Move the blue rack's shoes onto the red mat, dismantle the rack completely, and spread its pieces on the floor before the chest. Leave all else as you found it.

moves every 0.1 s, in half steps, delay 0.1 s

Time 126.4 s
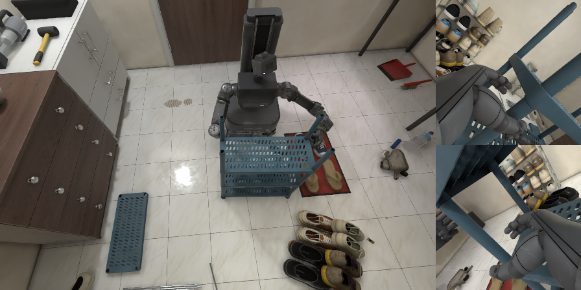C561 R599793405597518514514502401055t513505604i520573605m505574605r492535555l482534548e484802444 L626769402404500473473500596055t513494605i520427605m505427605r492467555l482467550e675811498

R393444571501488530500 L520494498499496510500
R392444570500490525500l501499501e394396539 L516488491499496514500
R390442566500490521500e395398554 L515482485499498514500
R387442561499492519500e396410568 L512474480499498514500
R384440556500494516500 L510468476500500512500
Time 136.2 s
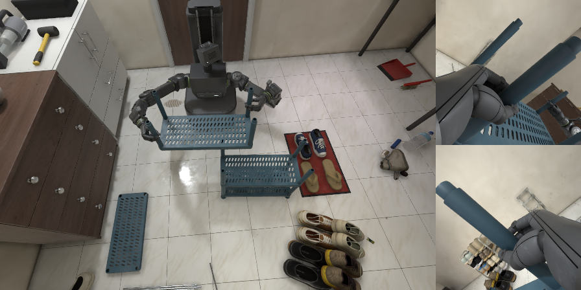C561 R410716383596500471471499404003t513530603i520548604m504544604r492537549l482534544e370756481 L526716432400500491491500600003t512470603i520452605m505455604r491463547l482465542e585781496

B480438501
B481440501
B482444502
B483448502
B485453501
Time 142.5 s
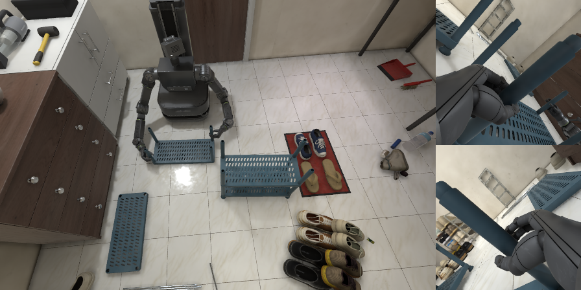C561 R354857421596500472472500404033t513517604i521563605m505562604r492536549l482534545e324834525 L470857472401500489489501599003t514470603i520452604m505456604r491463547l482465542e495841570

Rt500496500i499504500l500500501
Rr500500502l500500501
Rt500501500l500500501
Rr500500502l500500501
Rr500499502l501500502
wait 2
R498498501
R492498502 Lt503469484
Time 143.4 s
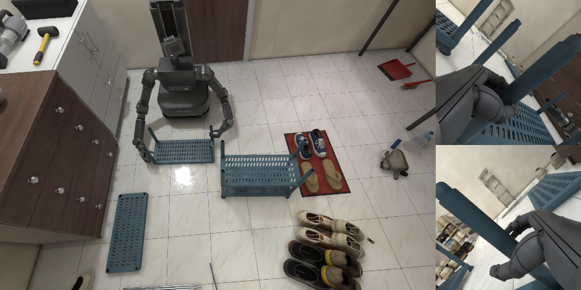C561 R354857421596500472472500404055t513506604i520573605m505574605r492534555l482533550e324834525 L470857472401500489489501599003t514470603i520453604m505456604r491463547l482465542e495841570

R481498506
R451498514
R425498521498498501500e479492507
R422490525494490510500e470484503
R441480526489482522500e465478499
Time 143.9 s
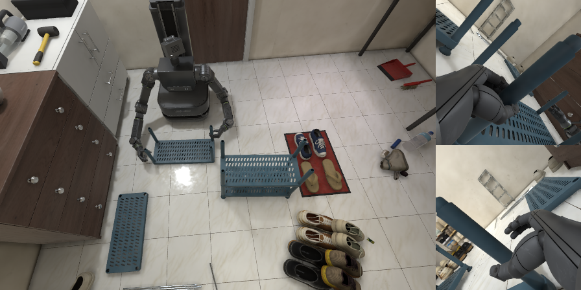C561 R345857423596501473473499404055t513506604i520573605m505574605r492534555l482533550e322833526 L470857472401500489489501599003t513470603i520453604m505456604r491463547l482465542e495841570

R467464528485476531500e456474507
R488450532483474535500e451472516
R507438537483472535500e447472525
R523430542480472534500e446472530
R540428546480472534500 L502500499
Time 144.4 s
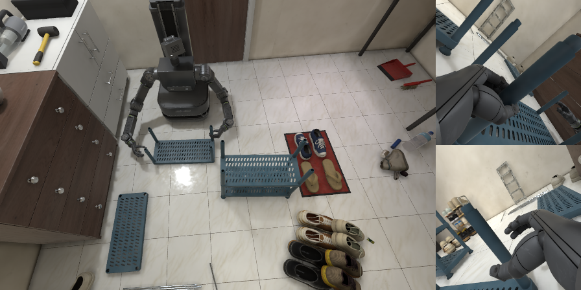C561 R340848430597521488492484402055t513506604i520573605m505574605r492534555l482533550e312828528 L470857472401500489489501599003t513470603i520453604m505456604r491463547l482465542e495841570

R552424549480472534500
R565424551480470534500
R574426550477470533500
R586432551477470533500
R595436550477472533500
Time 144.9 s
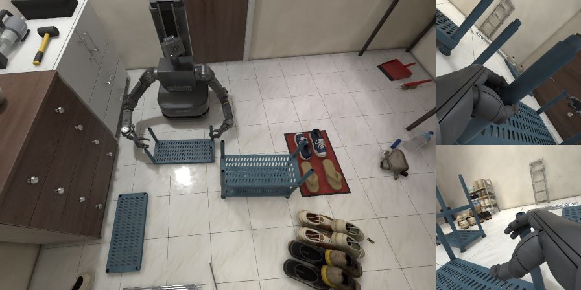C561 R353834441590545503517471406055t513506604i520573605m505574605r492534555l482533550e302821534 L470857472401500489489501599003t513470603i520453604m505456604r491463547l482465542e495841570

R605444549477472533500
R614452548476472532500
R622462546476472532500e498474460
R628470545476472532500
R634484542476472532500
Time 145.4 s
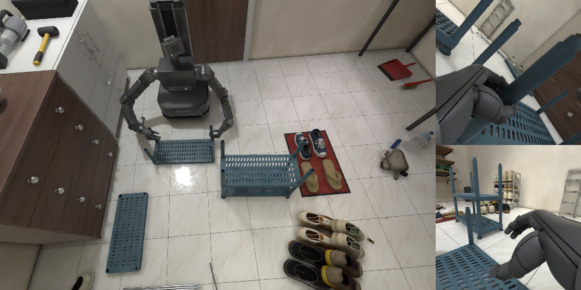C561 R375825451574566510544464418055t513506604i520573605m505574605r492534555l482533550e298815531 L470857472401500489489501599003t513470603i520453604m505456604r491463547l482465542e495841570

R637496540476472532500
R640510536476474532500
R638524533476476532500
R636538529475478530500
R632550527477478529500
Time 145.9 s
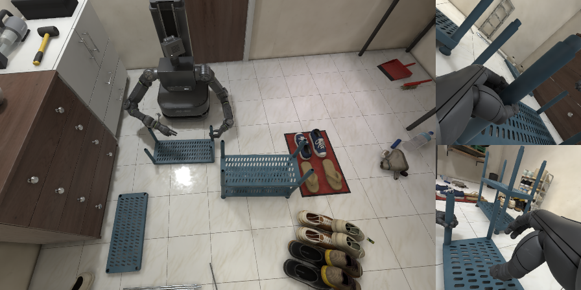C561 R403827459554583510567465434055t513506604i520573605m505574605r492534555l482533550e307816517 L470857472401500489489501599003t513470603i520453604m505456604r491463547l482465542e495841570

R625564522476478527500
R618578519478480526500
R607592515480482525500
R597602514479484523500
R584612510480484522500
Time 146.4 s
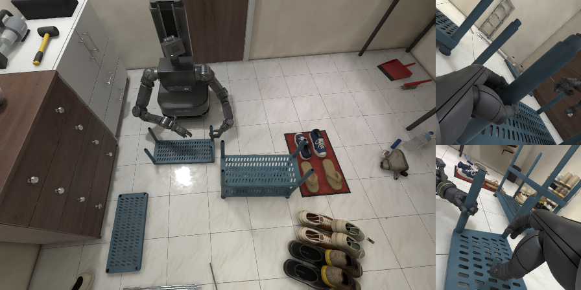C561 R427843463536593503582471451055t513506604i520573605m505574605r492534555l482533550e326823507 L470857472401500489489501599003t513470603i520453604m505456604r491463547l482465542e495841570

R569622509479486521500
R552630507481488520500
R538630506482488517500 Lt502470484
R524612505488492511500
R511586503492496507500 L502498499
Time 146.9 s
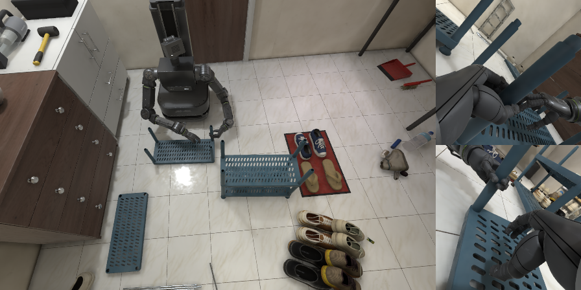C561 R439867464523597495589477462055t513506604i520573605m505574605r492534555l482533550e341829507 L470857472401500489489501599003t513470603i520453604m505456604r491463547l482465542e495841570

R505552502 L502484499
R501528502 L502466499
L502448499
R501512502 L499434498
R501498502501500497500 L499418498493502495500
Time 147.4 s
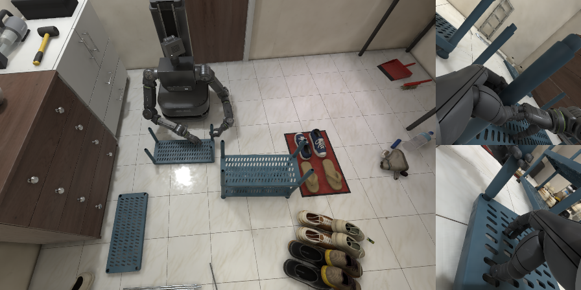C561 R440877464520598492591479464055t513505604i520573605m505574605r492534555l482533550e345831509 L470852472401500489489500599002t511470603i519454604m505457604r491463547l482465542e497840571

R498486501502500495500 L499402498486502492500
R498482501 L499420498486502492500
R500484500 L498452501t505470485m499512492
L498482501
hold
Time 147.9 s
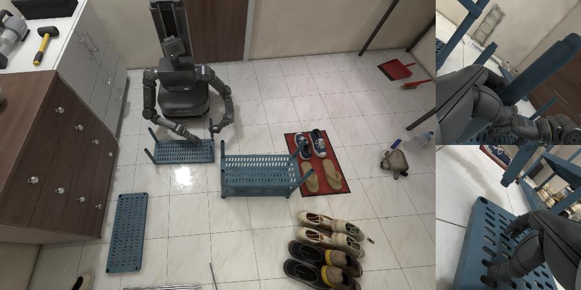C561 R440875464521597493591478464055t513506604i520573605m505574605r492534555l482533550e344831508 L470837472401504490490507599001t511469603i519454604m505457604r491463547l482465542e502837573

hold
hold
R498490501509506491500 L499452498490502494500t505472487i497517493m499511493
R496484500516510480500 L496404497481502486500t505474488i497516493m499510493e536476494
R491478500522514474500 L495368496472502479500t505475489i497515493m499509494e549466486
R490478503523514471500 L490358494469502478500t505477490i498516493
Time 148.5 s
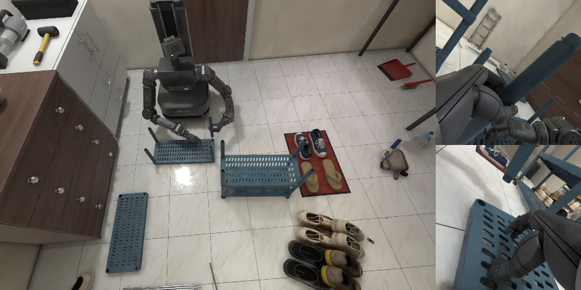C561 R440874464526597496588475460055t513506604i520573605m505574605r492534555l482533550e343831509 L470830472401507491491512599002t511469603i518453604m506457604r491463547l482465542e504835572

R487480505526514472500 L489354492468502476500i497515494m498508495
R486482508526514472500 L485354490466502473500i493512495m500509494
R483482507526516472500 L482356489467502470500t505477491
R481484511526516472500 L479362487466502468500
R477484513526516472500 L476372486465500467500t504479492m501508495e563428437
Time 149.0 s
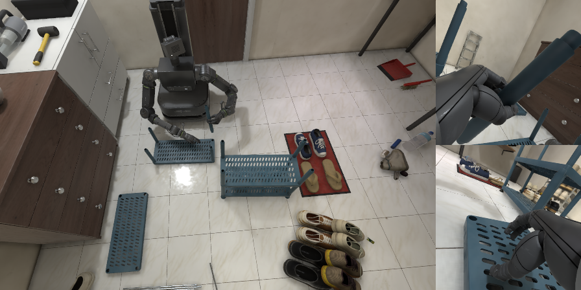C561 R438870466545589509577467446055t513506604i520573605m505574605r492534555l482533550e338832513 L467801470404524489498535593001t512469603i518454604m503457603r491463547l482465542e516826565

R474486515527516474500 L474382482466498464500e561420436
R472488516527516474500 L471396482468498463500t503480492m501507496e554414437
R470490519527516475500 L469406478470498462500
R466492521527516475500 L468422476470498462500
R463492523527518475500 L469434474471496461500
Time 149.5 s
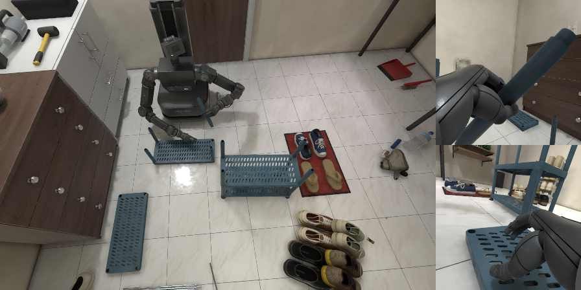C561 R433866469563575519563465431055t513506604i520573605m505574605r492534555l482533550e331834519 L462777466413545481510555583001t513469603i517453604m504457603r491463547l482465542e529809551

R457494526527518475500 L469450474473494460500
R454496528527518475500 L470462471475494459500
R450498530528518477500 L470478471477494458500
R447498532528518477500 L471492468478494457500t502480492m500506497
R442500532528518477500 L471510468480494456500
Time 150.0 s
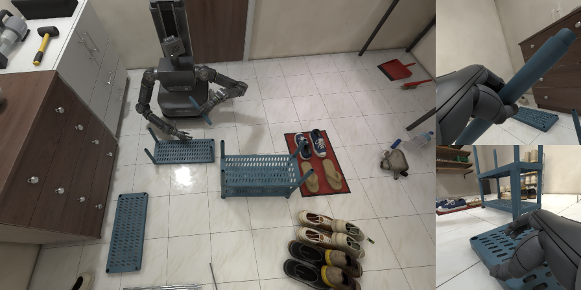C561 R424865475578559523547471417055t513506604i520573605m505574605r492534555l482533550e323836530 L456767459430564468526565571001t513469603i517453604m505458603r491463547l482465542e532795539

R436500533528518477500 L472524467483496454500
R431502536529520479500 L478540469485496453500
R425502538529520479500 L482556469487496452500
R419504539529520479500 L490574469490496453500
R411504538528520480500 L496592472491498452500
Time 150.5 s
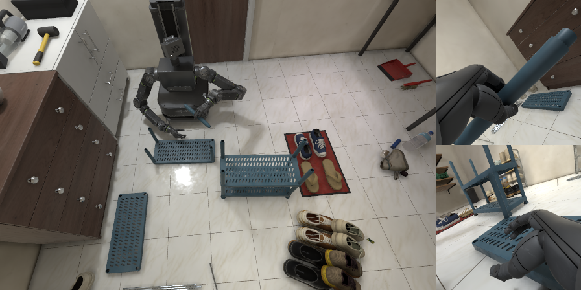C561 R412864481588542522532482407055t513506604i520573605m505574605r492534555l482533550e314836546 L452772453453577458544562565001t512469603i517453604m505458603r491463547l482465542e528794528

R402506539528520480500 L507608475494500453500
R394506536526522481500e471474592 L518620479497502454500
R390506532526522481500 L528628484501504456500
R387504527522522483500 L537630488504506459500
R384502522521520484500 L543630494507510464500
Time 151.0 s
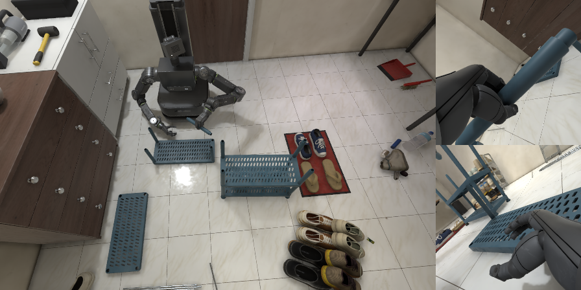C561 R390865489596524514514501401055t513506604i520573605m505574605r492534555l482533550e308831565 L454797446484587454564545562001t512469603i517453604m505458603r491463547l482465542e527798528

R384500517517520486500 L549628498509512467500
R383496508515520487500 L554626502513514470500
R384494498511520487500 L558624504514514472500
R385490487508520489500e503490530 L562624509516516475500
R388486476503522489500 L565622509517520477500
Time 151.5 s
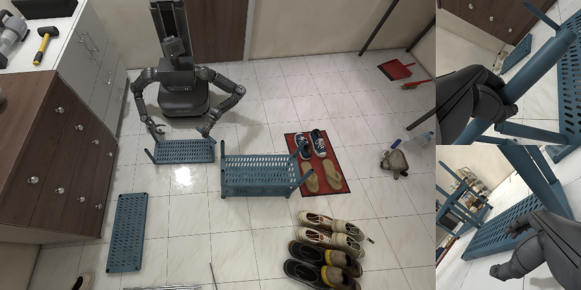C561 R365864491599513501500513401055t513506604i520573605m505574605r492534555l482533550e304825578 L465825446502592461578523558001t512469603i517453604m505458603r491463547l482465542e529799533

R394482463500524491500e519512513 L567620513521522479500
R404478451495526491500e521520500 L567620513523524480500
R420474439489528492500 L565620514527526483500
R440472435483530494500 L562620513528528484500
R470476439479534496500 L555618513530532488500
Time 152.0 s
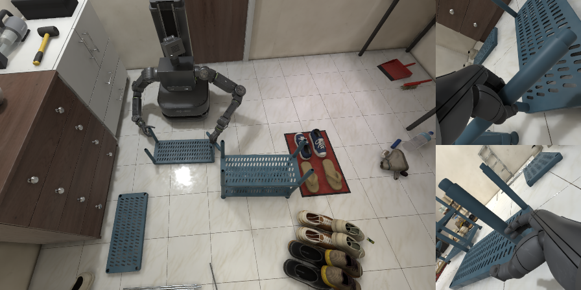C561 R343860483599506484483513402055t513506604i520573605m505574605r492534555l482533550e307827580 L480852448511596474589503546001t512469603i517453604m505458603r491463547l482465542e528801534

R499482450477532497500 L548616512533532489500
R529490461483524498500 L537610509535532492500
R550494467488514500500 L526604506535530492500
R564498471 L514590504528524496500t502481492i499515493m499505497
R568498474 L505574502519516496500
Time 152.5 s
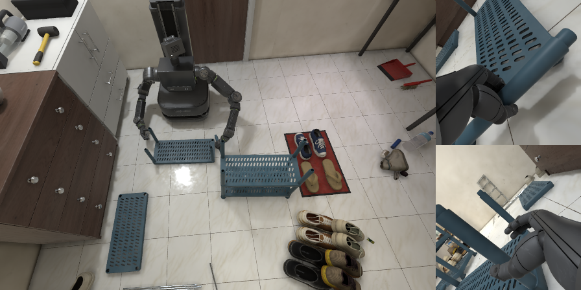C561 R343857472594501465465500406055t513506604i520573605m505574605r492534555l482533550e317835578 L490877451514599495597488523001t512469603i517453604m505458603r491463547l482465542e519810525

R548500483 L500546500
R525498491
Lt502481492i502517493m501503498
hold
Li501516493m500504498
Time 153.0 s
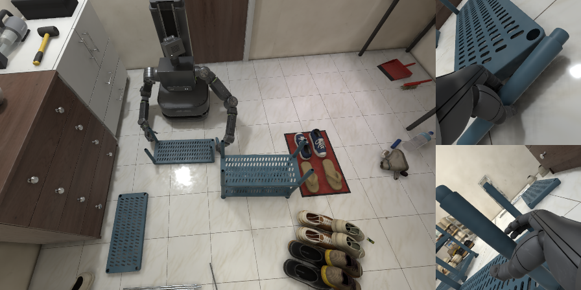C561 R352856468593500464464500407055t513506604i520573605m505574605r492534555l482533550e321838576 L490887451515599502598485515000t511469603i516454604m504458603r491463547l482465542e512814520

Lt503480492i498510496m499506497
hold
hold
L502498499
Lt505479492m500505497
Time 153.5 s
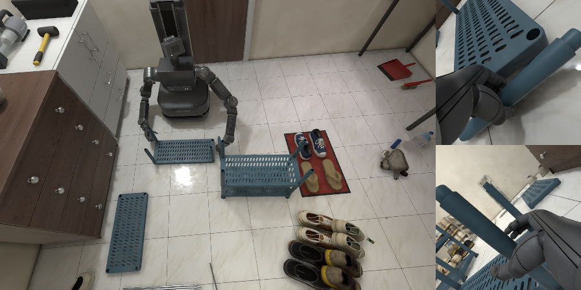C561 R352856468593501464464500407055t513506604i520573605m505574605r492534555l482533550e321838576 L490887451515599502598485515000t510470603i520455604m504457603r491463547l482465542e512814520

hold
hold
R504500503499502498500t500505500i500495500m501495500 Lt502489497i498505498m500503499
R506498503 L502498499t499500500i500501500m500501500
Rt500505500i500495500m500495500 Lt499501500i500499500m500499500
Rt500505500i500495500m500495500 L500496500t500501500m500499500
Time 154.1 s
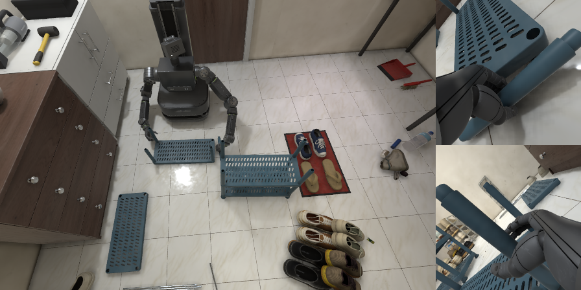C561 R353856468593500464464500407047t513509604i520569605m506570605r492534555l482533550e322838577 L491887451515599502598485515003t510471603i520454604m505457604r491463547l482465542e512814520

Rt500504500i500495500m500495500 Lt500501499i500499499m500498499
Rt500504500i500495500m500495500 L500496500t500502500i500498500m500497500
Rt500504500i500495500m500495500 Lt501510500i501489500m499486500r500502502l500502502
Rt500504500i500495500m500495500 L500494500t502516501i500483501m499480500r500501503l500502504
Rt500504500i500495500m500495500 L500480500t503512501m500483500r500502505l500501503
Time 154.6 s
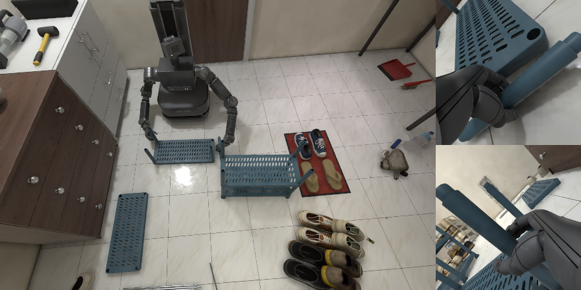C561 R353856468593500463463500407036t513514604i520562605m505563605r492534555l482533550e322838577 L491887451515599502598485515011t509475603i521450604m505451604r491464548l482465542e512814520

Rt500504500i500495500m500495500 L497462499m501491501r500500504l501501505
Rt500504500i500495500m500495500 L485434497497494504500t501501500r500500502
R500500500t500504500i500495500m500495500 L466416496493488508500r500500502
Rt500504500i500495500m500495500 L431418495492482511500e528478517
Rt500504500i500495500m500495500 L400436494492482511500r500500502l500500501e512490505
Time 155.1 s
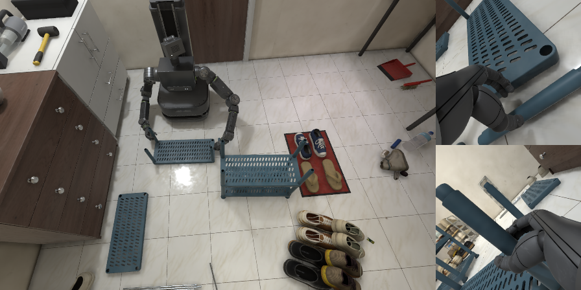C561 R353856468593500464464499407021t513520604i520554605m505555605r492534555l482533550e322838577 L487875451513599500597488520038t512486604i520436605m505435605r491465553l482468549e516811522

Rt500505500i500495500m500495500 L377458493494484510500l500500501e493502492
Rt500505500i500494500m500495500 L364474494494486510500r500500501
Rt500505500i500499500m500495500 L361484498496488509500
Rt499500500m500494500 L359490499498488508500r500501501
Rm500494500 L360494503497490506500
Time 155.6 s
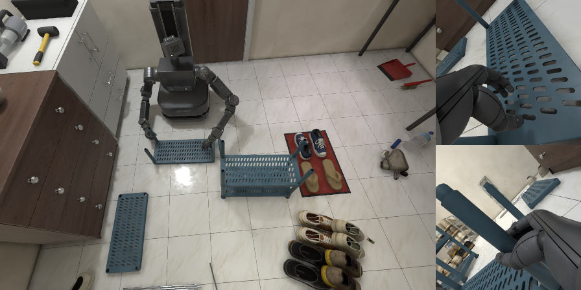C561 R353856468593500464464500407012t513525605i520550606m505548606r492534555l482533550e322838577 L460868449507600498595494531038t512486604i520436605m505435605r492465555l482468550e515811520

Rt500509498i499493498m500497498 L358498504497492504500
Rt502524491i498486495m499492494r500500498l500500498 L359500506497494504500
Rt505535483i496480492m498486490 L360502508499494503500
Rt505536480i496480491m498484490r500500498 L362504511
Rr500500498l500500498 L361506514499496503500
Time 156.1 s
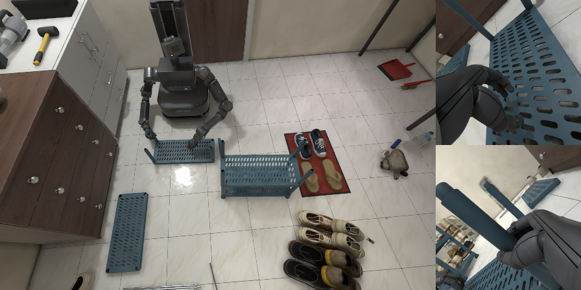C561 R353857468593500463463500407005t513528604i522547605m506544604r492534553l482533548e322838577 L430868450504600497593497537038t512486604i520436605m505435605r492466555l482468550e502818513

R500496500500500500500i493483492m498487492r500500498 L361508518500496500500
Rt504533482r500500498l501500498 L360510521
Ri495482491r500500498l501501498 L360512524502500499500
L363516526504502495500
R498498501r500501498l500500498 L373524528507508492500
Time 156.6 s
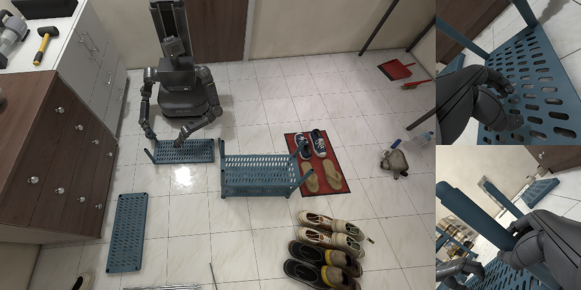C561 R353857468593500463463500407003t513529603i522546605m504543604r492535550l483534546e322838577 L401871454505600499592496538038t512486604i520436605m505435605r492466555l482468550e482824506

L391532527509512488500
L427540518507512492500
R501494502r499500498l500501499 L464542509
R501478502e483490503 L489532504
R500460500e471482505
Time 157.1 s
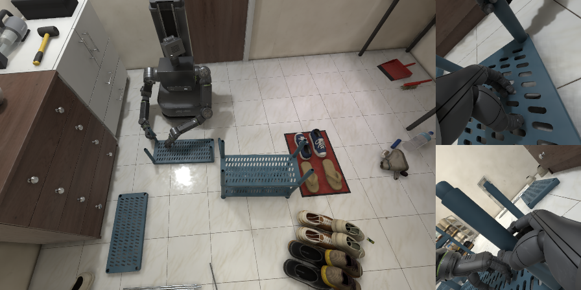C561 R353856469593500463463500407003t513529603i521546604m504543604r491537548l482534544e322838577 L383878458511599503594489532037t512486604i520437605m505436605r492466555l482468550e462825503

R500442500 Li499498501
R500446500499500503500 L505508502i499497501
R503460496497500515500 L505490502504496500500i499496502
R505474493495500528500 L507474501506494503500i500495502m501496502e514490492
R504486495494500526500 L506472499506494503500
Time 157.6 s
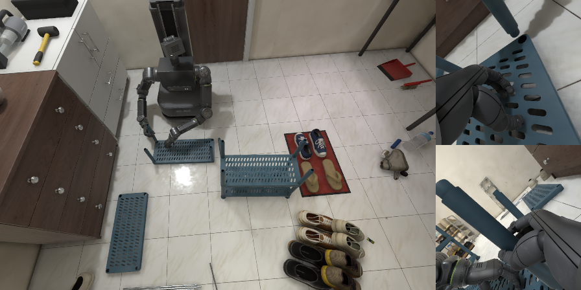C561 R353847468593504463463498407001t512530603i521546604m504542603r491537547l482535543e315834578 L383878458510599504594489532037t512486604i519436605m505436605r492466555l482468550e462825504

Li501500500m500499500
Lm500501499
Rt506532483i494482492m500489493l500501499 L500494500i500502499
hold
hold
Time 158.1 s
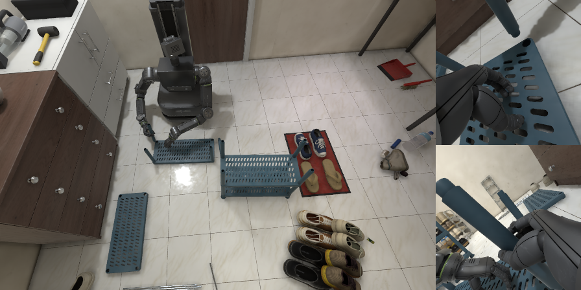C561 R353846468592512463464492407001t513530603i521546604m505542603r491537547l482535543e311831577 L384875458508599507593490534038t512486604i520435605m506435605r492466555l482468550e464824503

Ri494481490
R501500497499500503500t505530484i494481491m499490494 L503498501501498502500t500503500i500496500m500497500
R506504490497498515500t505528486i495482492m499492495 L516488500508490509500t500508500i500491500m500492500
R510508481497496531500t505527487i495484493 L534478499514482517500
R514516472497494543500t504526489m500493496 L553474500520474523500
R515522466499490547500t504525489i496484493 L567476501522470527500
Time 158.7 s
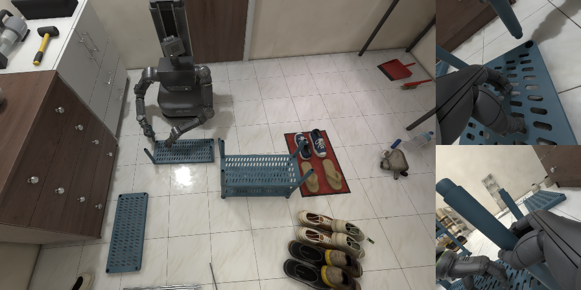C561 R354847467592516463465490407002t513530603i520547605m505542603r491537547l482536542e309830575 L385874458505599509593492537047t512490604i520430605m506431605r492466555l482468550e467824503

R515528462499486547500t504524489 L580480499523468528500
R514532460500484546500i493485493m499493496 L590484498521468529500
R513534458500480546500 L598486498519468530500
R509536458501478543500t506524490m498493496 L604488497518468529500
R503536457501476543500t506523490e463436393 L607490495518468529500
